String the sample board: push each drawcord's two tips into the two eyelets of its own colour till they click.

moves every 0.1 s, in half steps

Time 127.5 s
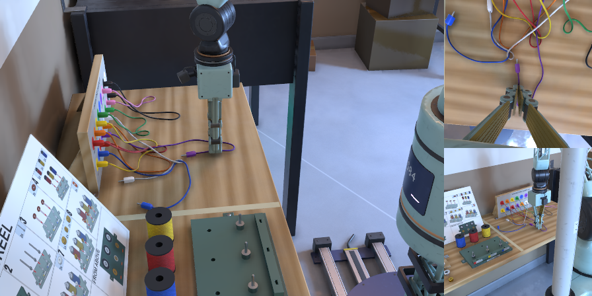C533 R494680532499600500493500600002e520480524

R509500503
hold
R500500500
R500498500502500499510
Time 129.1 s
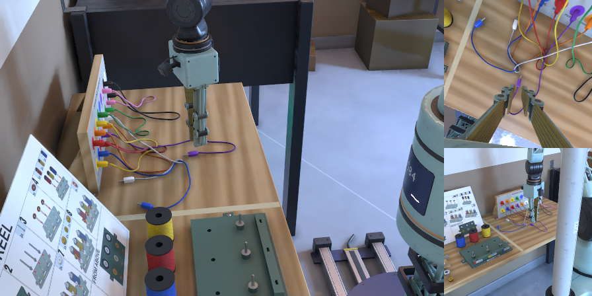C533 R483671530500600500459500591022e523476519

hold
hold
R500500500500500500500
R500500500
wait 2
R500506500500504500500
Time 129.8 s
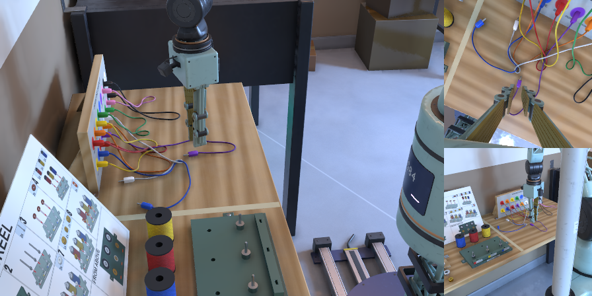C533 R482671529500600500459500591022e523476519

R497514499500508500500
R494522499500514500500
R494528499500516500500
R496532500500512500500
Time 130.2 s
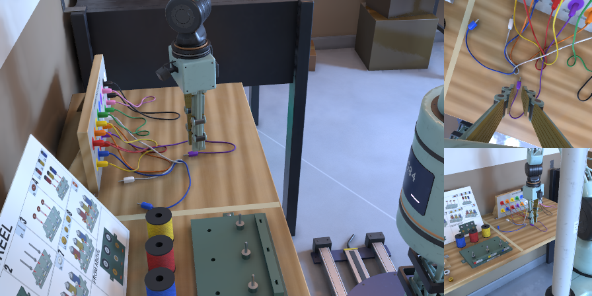C533 R482675529500600500467500594022e520479519

R497532499
R500524500
R500514500
hold
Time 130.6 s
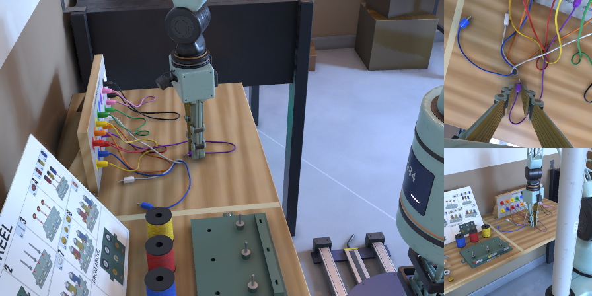C533 R481680529501600500469500595022e517483520

R500502500
hold
R500500500500500500478
hold
hold
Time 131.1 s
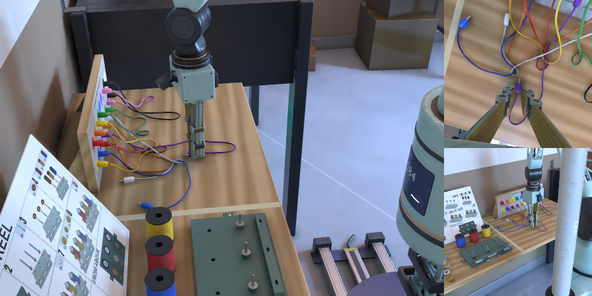C533 R481680529500600500469500595012e517483520

hold
hold
hold
R500490500
R498476501
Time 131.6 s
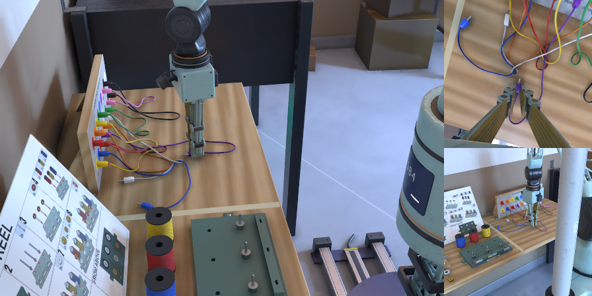C533 R481679529500600500469500595011e517483520

R489454505
R474440515500502500500
R451438527499506498500
R429446541499510498500
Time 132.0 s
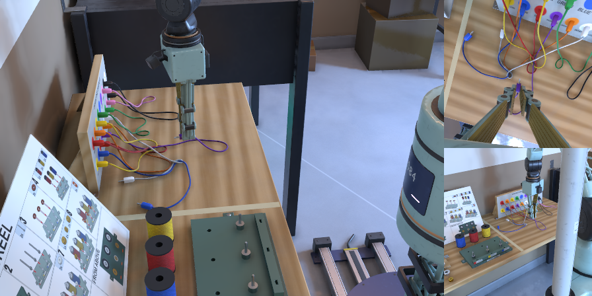C533 R474667533500600500472500596011e523476520

R414458548500510500500
R411462550500510500500
R409464551501510502500
R410466553502510503500
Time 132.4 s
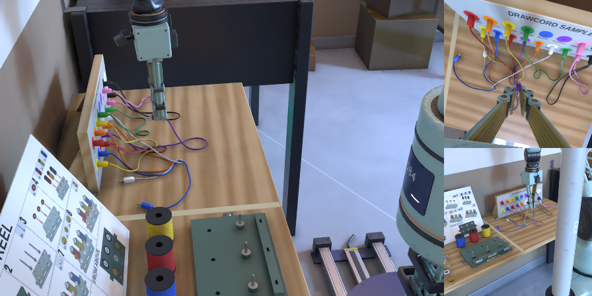C533 R456659543502600499479501598011e522478524

R412466552502510503500
R411466550502510503500
R418472546502510503500
R429478541502508503500
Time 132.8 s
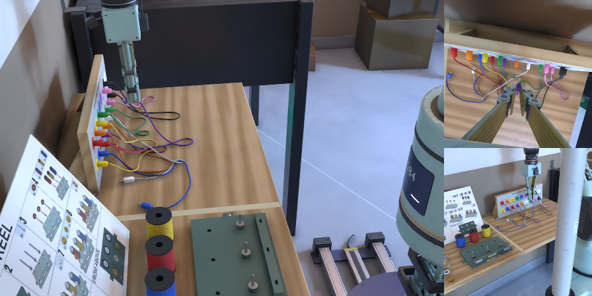C533 R438652553502600499486501599011e518484527

R440490532502506503500
R452506521502504503500
R466516510
R477514501
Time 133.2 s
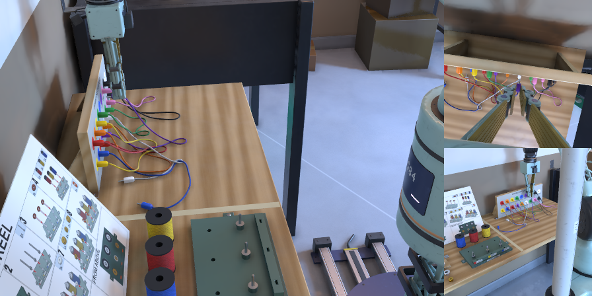C533 R429652557501600500488501599011e514490530

R479510497
R479504497
R482500497
R486502500
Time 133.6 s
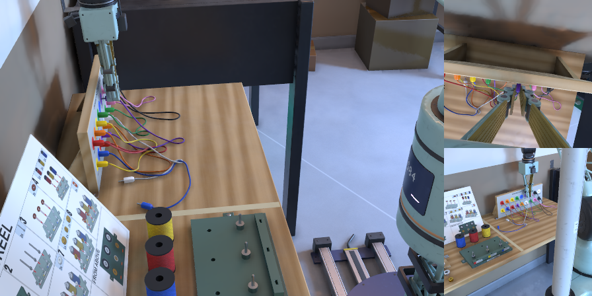C533 R425653556501600500488500599011e511493529

hold
R494500499
R497500499
hold
hold
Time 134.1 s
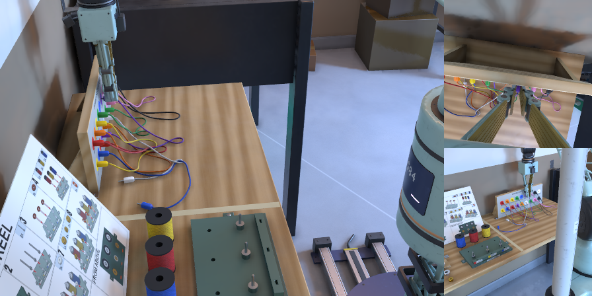C533 R424653556500600500488500599011e511493529

R493500500
R487500499
R482500497
R482500497
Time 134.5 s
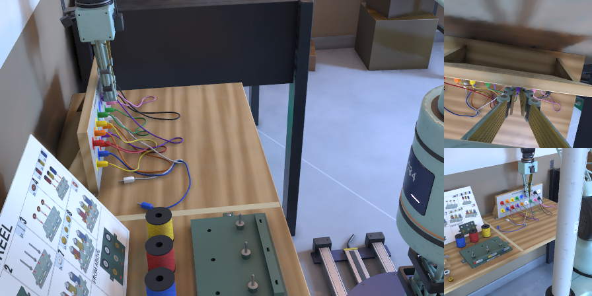C533 R423653556501600500488500599011e510494529

hold
hold
hold
R494500499
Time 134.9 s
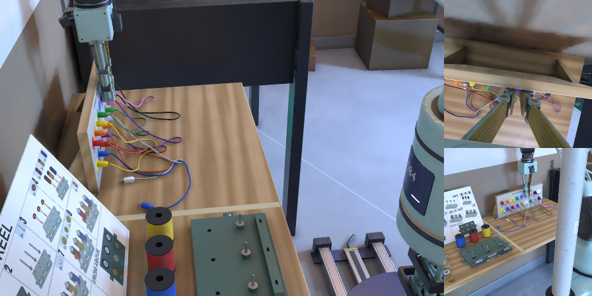C533 R423653556501600500488500599011e510495529

R497500499499500503510
R497500499499500503508
hold
R500500500
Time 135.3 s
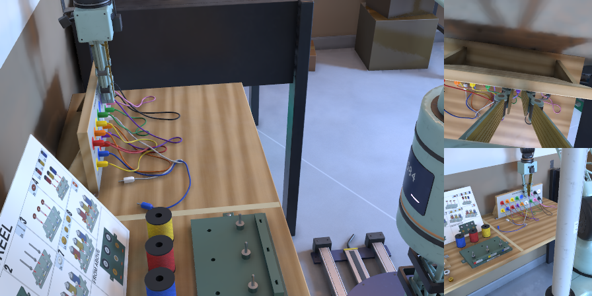C533 R422653556500600500488500599021e510494529

R503498501
R508490502
R517482501
R536478486500502500500
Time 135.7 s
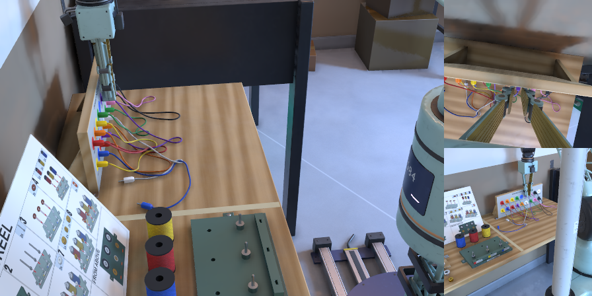C533 R424651556500600500488500599020e512492529

R552480467500506500500
R553486435502512499503
R546494409501516497500
R537500391500518496500
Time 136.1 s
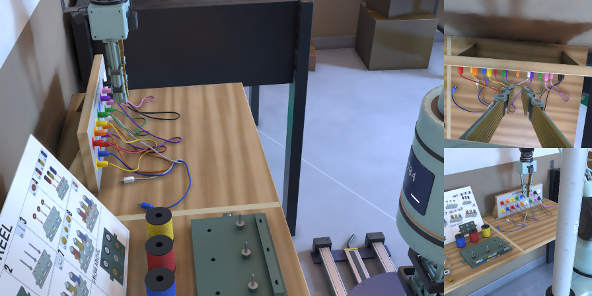C533 R433648547499600501494499600022e518482522

R537500388498518497500
R539500390499518498500
R537502391499518498500
R539498390498518497500
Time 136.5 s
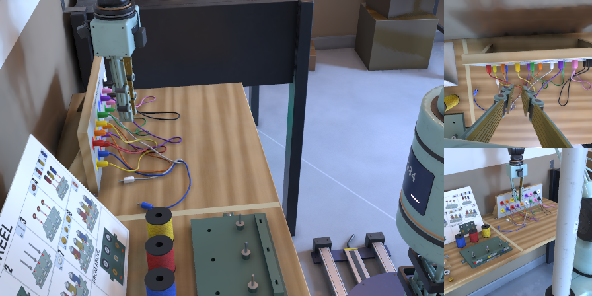C533 R442649521499600502509498600023e521476508

R539500390496518498500
R537500391496518498500
R539500390496518498500
R537502391496518498500
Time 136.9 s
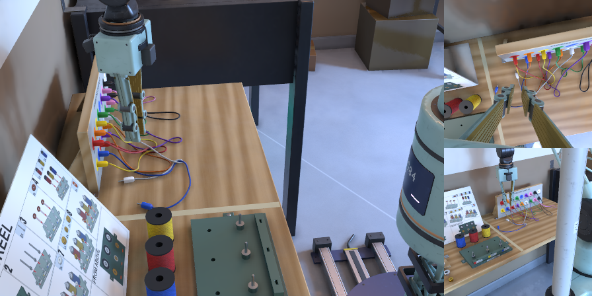C533 R450649499499600501523499597023e524471494

R536506394496518498500
R533528403496518498500
R526556419496514498500
R516582451496508498500
